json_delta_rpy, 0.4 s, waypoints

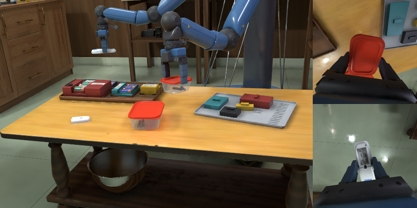R 570 -574 97, 0 0 -100, 50 87 0, 44. L 608 307 117, 6 16 -99, -25 96 14, 83. Base. Camera 1250 1392 505, -42 -83 -36, -88 47 -6

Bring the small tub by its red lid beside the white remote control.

{"right": {"position": {"x": 0.0, "y": 0.1, "z": 0.3}, "rotation": {"roll": 0.0, "pitch": -0.1, "yaw": 0.0}, "grip": 0.37}, "left": {"position": {"x": 2.8, "y": -8.8, "z": -57.7}, "rotation": {"roll": -0.9, "pitch": 4.7, "yaw": 1.0}, "grip": 0.80}}
